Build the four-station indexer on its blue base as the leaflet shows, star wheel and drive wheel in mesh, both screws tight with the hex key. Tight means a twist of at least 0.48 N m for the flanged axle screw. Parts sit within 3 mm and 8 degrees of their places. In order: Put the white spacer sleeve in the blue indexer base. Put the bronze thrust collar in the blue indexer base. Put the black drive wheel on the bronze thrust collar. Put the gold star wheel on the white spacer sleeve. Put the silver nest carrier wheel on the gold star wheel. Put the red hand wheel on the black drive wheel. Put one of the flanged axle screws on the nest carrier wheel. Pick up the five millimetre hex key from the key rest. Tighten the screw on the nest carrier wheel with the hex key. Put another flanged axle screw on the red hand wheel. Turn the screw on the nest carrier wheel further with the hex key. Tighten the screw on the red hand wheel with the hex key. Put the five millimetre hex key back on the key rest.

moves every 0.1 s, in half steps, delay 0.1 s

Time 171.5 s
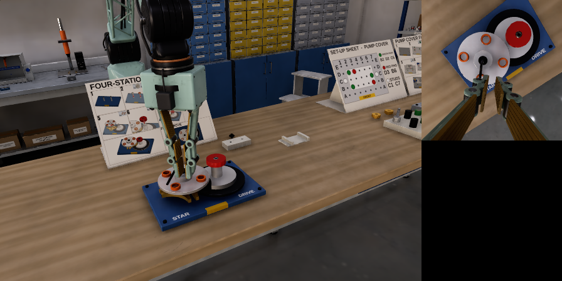C525 R478591409500600500595500469016e443429491

R444502525
R439502549
R449498573
R475498588
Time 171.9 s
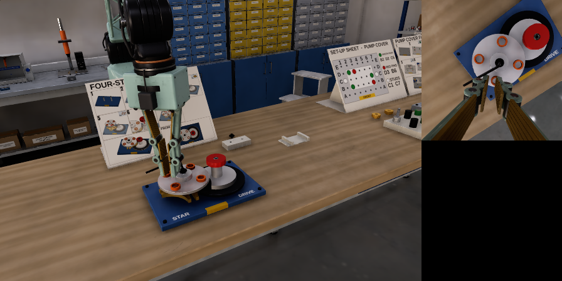C525 R468591414501600500595499469016e437425494

R515500588
R549500579
R575500553
R590500521
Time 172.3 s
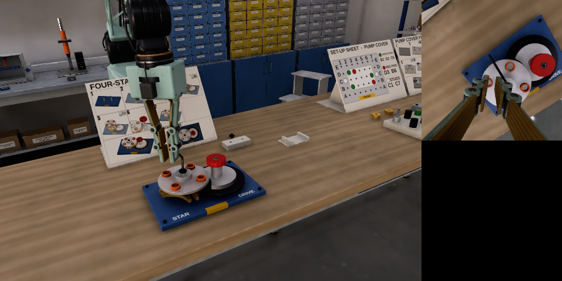C525 R468591431501600498595498469016e438417503

R588500483
R577502449
R549502423
R517502408
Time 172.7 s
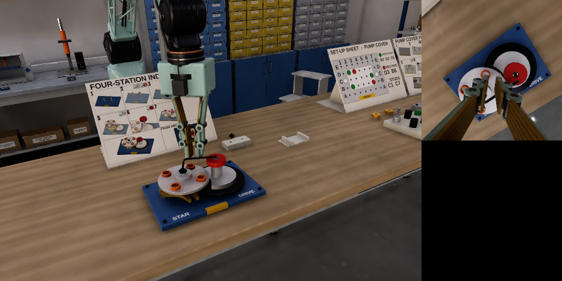C525 R485591429499600499595501469016e448421503

R479500410
R445502425
R421500453
R408502487
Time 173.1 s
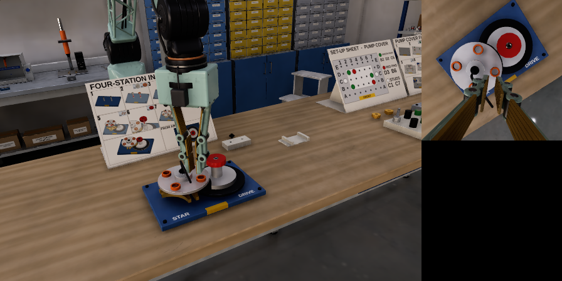C525 R483591412499600501595501469016e447429493

R412500525
R427500557
R457498579
R493498592
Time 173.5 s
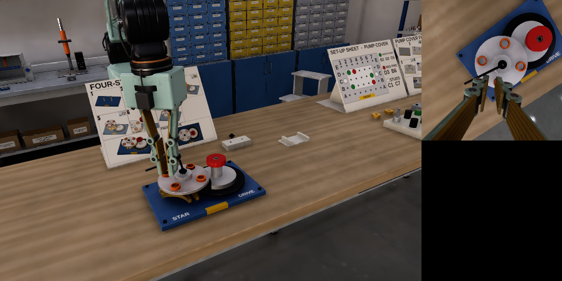C525 R466591415501600500595499469016e436424495

R531500586
R561500569
R583500537
R592500503
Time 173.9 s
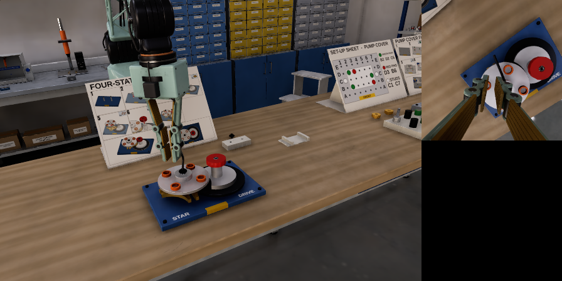C525 R470591432501600498595499469016e439417504

R586500467
R567502435
R541502435
R517502464
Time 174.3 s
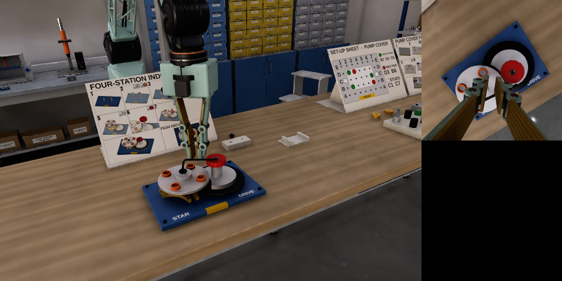C525 R487591427499600500595501469016e449422502

hold
hold
hold
hold
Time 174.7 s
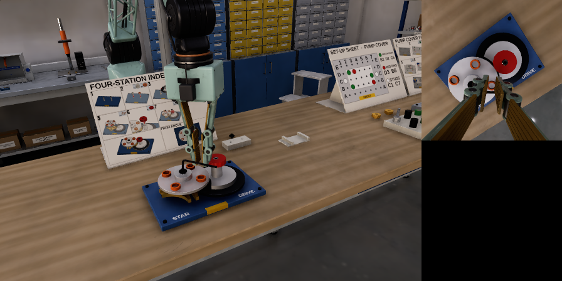C525 R489591423500600500595500469016e450425499

R487500462
R471500428
R443502423
R423500449
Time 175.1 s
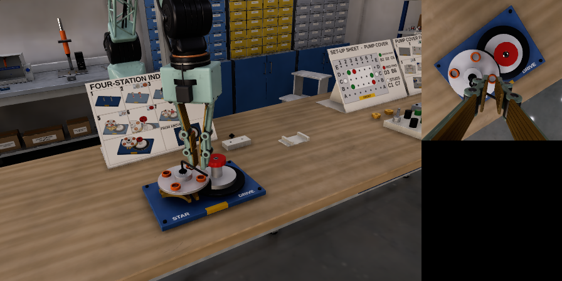C525 R487591416500600500595500469016e448427496

R410500487
R412502521
R429500559
R455498579
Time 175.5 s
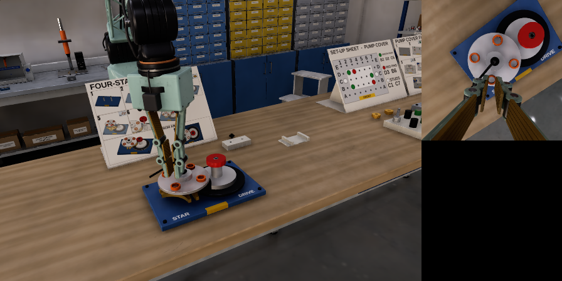C525 R470591412501600501595499469016e438426492

R493500590
R527500588
R561500569
R583498543
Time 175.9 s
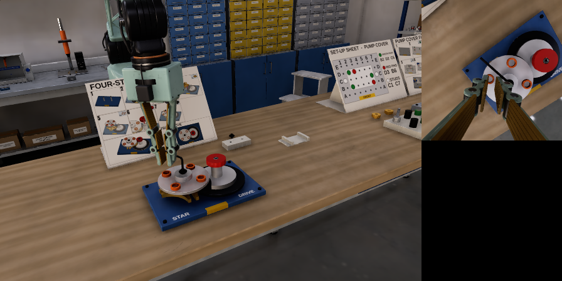C525 R466591429501600499595498469016e437418502

R592500503
R588502469
R565502435
R537502415
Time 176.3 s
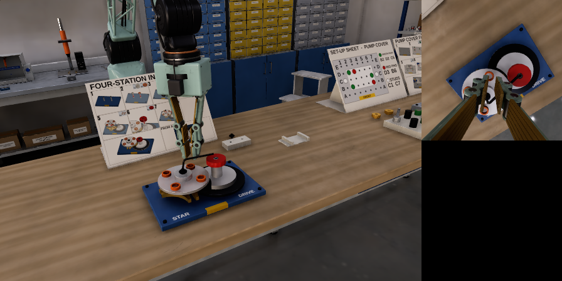C525 R484591431499600499595500469016e447420504

R499500410
R467502414
R433500437
R413502465
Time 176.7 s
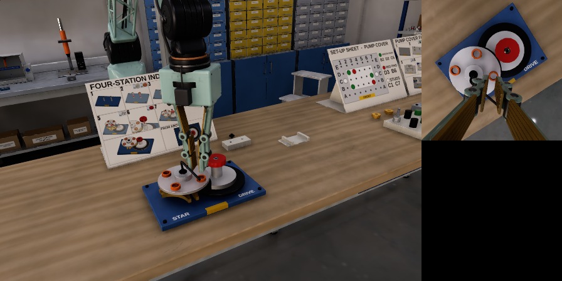C525 R485591414499600501595501469016e448429494

R408500505
R417500537
R441500569
R471498586
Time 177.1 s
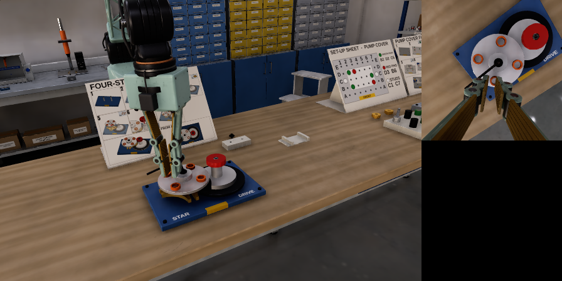C525 R468591413501600500595499469016e437425493

R511498592
R543498581
R573500555
R588500525
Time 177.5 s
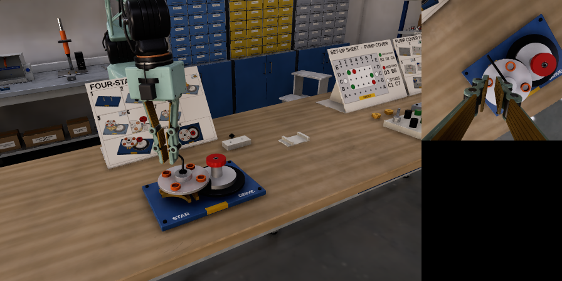C525 R468591430501600498595498469016e438417503

R592502487
R579504455
R551502425
R521500410
